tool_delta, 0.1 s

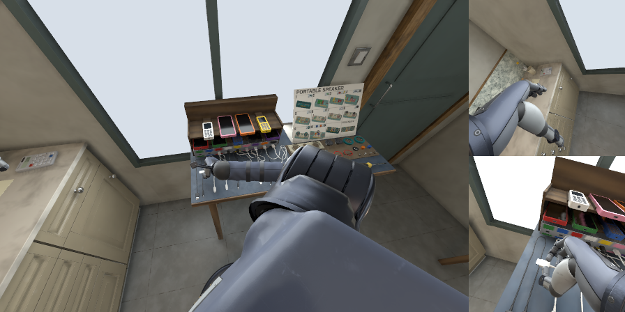R -146 648 443, -43 90 0, -7 -4 100, 4, tips 18 33 106, 18 59 108, 6 46 63, -10 43 56, -22 42 51. L -479 237 214, 0 100 0, 79 0 -61, 96, tips 15 12 123, 21 -106 124, 4 -106 125, -13 -107 122, -28 -104 102. Base. Head -53 50. Camera 691, 0 76 65, 100 0 0

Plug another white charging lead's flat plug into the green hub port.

R505513505486499528496t501512494i502489494m500500500r500500500l500500500 L500500500 B500500500
